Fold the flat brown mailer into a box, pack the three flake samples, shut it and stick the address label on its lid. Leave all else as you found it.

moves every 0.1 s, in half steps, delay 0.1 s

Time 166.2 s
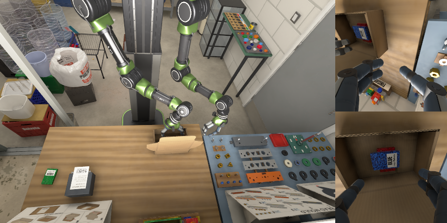C556 R539733360517597481598486516102t500440645i512559646m488559647e472669416 L595728365455580461588547494030t500525646i512477647m488477647e545681450

R531474502499494488500t500512500i500489500m500489500
R572444503498484474500t500513500i500488500m500488500
R604414505496478461500t500506500i500489500m500489500
R612396506494474455500t500505500i500495500m500495500
R610382503491474454500t500503500m500499500
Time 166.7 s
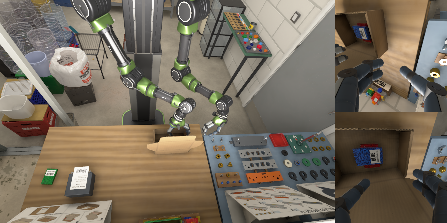C556 R554722361535592482592470526079t500451645i512547646m488547647e474668416 L595727365455580461588547494030t500525646i512477647m488477647e544681450

R600372500486474455500t500508500i500497500m500497500
R587364492482476456500t500501500i500499500m500499500
R571358482479478458500
R549362458478482464500
R526374431479488468500
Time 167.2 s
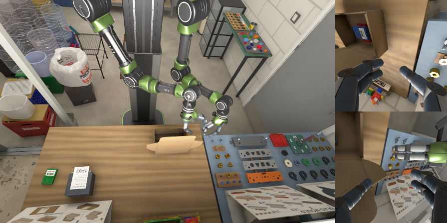C556 R572694358563575481574449545074t500454645i512545646m488545647e476667415 L595727365455580461588547494030t500525646i512477647m488477647e544681450

R488414401484498479500
R451458382490506493500
R421498374492512503500
R400520377494514509500
R390532383496516511500
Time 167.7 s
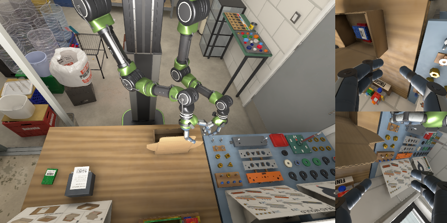C556 R564685334567569473572449547075t500454645i512545646m488545647e474666407 L595727365455580461588547494030t500525646i512477647m488477647e544681450

R383536388496516511500
R380538393494516512500
R376538395494514512500
R373536400495514514500
R370536403497514512500
